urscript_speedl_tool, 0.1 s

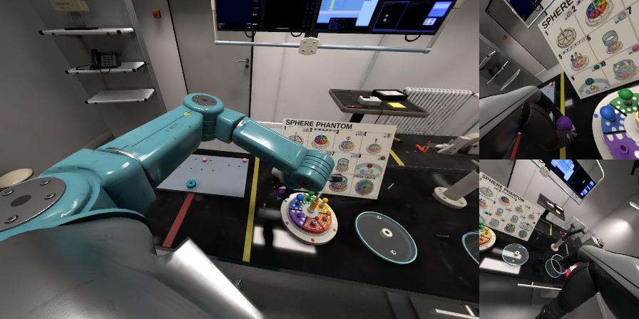R 474 144 -68, 0 100 0, 63 0 77, 96, tips 15 -12 123, 21 106 124, 4 106 125. L 136 441 330, 1 100 -4, 32 -4 -94, 16, tips 15 -25 124, 16 -66 125, 6 -45 63. Base. Head 39 42. Camera 571, 0 67 74, 100 0 0

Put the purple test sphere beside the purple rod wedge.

speedl(in_tool([0.000, 0.000, 0.000, 0.00, 0.00, 0.00]), a=5) # right
rq_move(0) # right
set_thumb([0.000, 0.000, 0.000]) # right
set_index([0.000, 0.000, 0.000]) # right
set_middle([0.000, 0.000, 0.000]) # right
speedl(in_tool([0.125, 0.154, 0.005, -0.03, 0.03, -0.16]), a=5) # left
rq_move(255) # left
set_thumb([0.000, 0.000, 0.000]) # left
set_index([0.000, 0.000, 0.000]) # left
set_middle([0.000, 0.000, 0.000]) # left
set_base([0.000, 0.000, 0.00])
set_head([0.00, 0.00])
